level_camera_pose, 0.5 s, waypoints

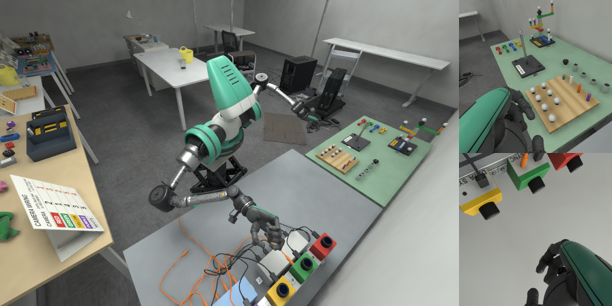R 132 583 222, -1 -25 -97, 97 24 -7, 13, tips 17 27 107, 17 67 108, 6 44 74, -10 41 66, -22 39 60. L 588 758 1043, 23 88 -43, -88 0 -47, 14, tips 17 -27 107, 17 -68 108, 6 -43 74, -10 -40 66, -21 -39 59. Base. Camera 1748, 2 68 74, 100 -2 0
R533646305499475403597524493013t500500500i500500500m500500500r500500500l500500500 L647689511523588457412500453014t500500500i500500500m500500500r500500500l500500500 B500500500

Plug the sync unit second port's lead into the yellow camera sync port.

R497665300466501406564573478014t499500500m500500501 L647689511523588457412500453013
